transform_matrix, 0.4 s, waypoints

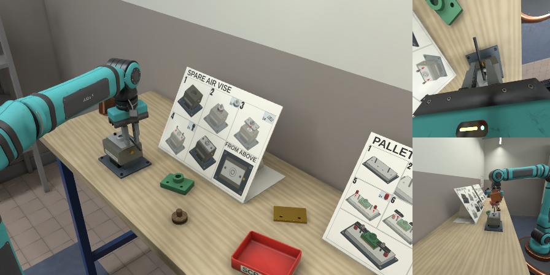R 547 181 1002, 0 0 -100, -98 18 0, 20. Camera -73 -764 1678, 61 60 -52, 69 -72 -3
matrix: -0.179 -0.984 0.002 0.547 -0.984 0.179 0.004 0.181 -0.004 -0.001 -1.000 1.002; gripper: 0.020

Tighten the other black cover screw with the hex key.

matrix: -0.643 -0.766 0.004 0.510 -0.766 0.643 0.007 0.166 -0.008 0.001 -1.000 1.000
